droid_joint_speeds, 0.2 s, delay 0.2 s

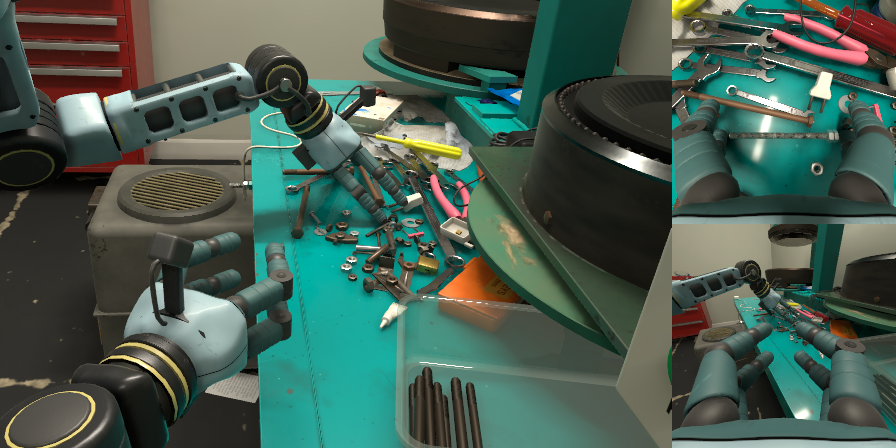R joints -27 11 -40 122 71 -25 10, 296 126 115, 45 90 0, 90 -45 0, 23, tips 19 -20 131, 19 20 131, -19 20 131, -19 -20 131. L joints -13 27 25 108 -149 65 -88, 469 492 20, 62 16 -77, 26 -97 1, 112, tips 19 73 127, 19 -73 127, -19 -74 126, -19 74 127. Torso joints 685. Camera 293 -324 398, 14 87 -47, 99 -13 6

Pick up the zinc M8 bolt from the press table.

[0.00, 0.00, 0.00, 0.00, 0.00, 0.00, 0.00, 0.79, 0.000, 0.000, 0.000, 0.000, 0.000, 0.000, 0.000, 0.000, 0.000, 0.000, 0.000, 0.000, 0.00, 0.00, 0.00, 0.00, 0.00, 0.00, 0.00, 0.02, 0.000, 0.000, 0.000, 0.000, 0.002, -0.002, 0.000, -0.051, -0.023, 0.000, 0.055, -0.020, 0.000]
